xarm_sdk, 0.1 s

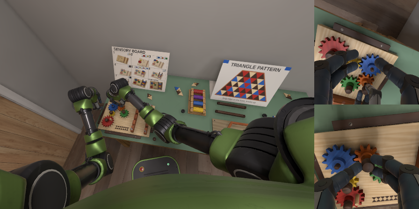R 562 184 74, -1 -3 -100, -33 -94 3, 13, tips 0 -15 145, 12 15 146, -12 15 146. L 555 303 115, 0 0 -100, 100 -3 0, 27, tips 0 22 145, 12 -22 146, -12 -21 146. Base. Camera 99 -9 838, 48 -8 -88, -16 -99 0
right.set_servo_cartesian([561.6, 183.6, 73.5, 178.3, 0.0, -19.3])
right.set_gripper_position(90)
right.move_thumb(0.0, -15.3, 144.5)
right.move_index(11.5, 14.9, 146.4)
right.move_middle(-11.5, 15.3, 145.9)
left.set_servo_cartesian([555.2, 302.6, 114.7, -179.9, -0.1, 88.3])
left.set_gripper_position(181)
left.move_thumb(0.0, 22.3, 145.2)
left.move_index(11.5, -21.7, 146.3)
left.move_middle(-11.5, -21.5, 146.5)
base.move(0.0, 0.0, 0.0)

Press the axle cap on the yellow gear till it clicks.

right.set_servo_cartesian([560.3, 184.4, 68.2, 177.8, -0.2, -19.3])
right.set_gripper_position(0)
right.move_thumb(0.0, -7.2, 141.5)
right.move_index(11.5, 6.1, 143.4)
right.move_middle(-11.5, 6.5, 143.0)
left.set_servo_cartesian([555.1, 302.8, 114.6, -179.9, -0.1, 88.3])
left.set_gripper_position(180)
left.move_thumb(0.0, 22.4, 145.2)
left.move_index(11.5, -21.2, 146.2)
left.move_middle(-11.5, -21.0, 146.6)
base.move(0.0, -0.1, 0.0)
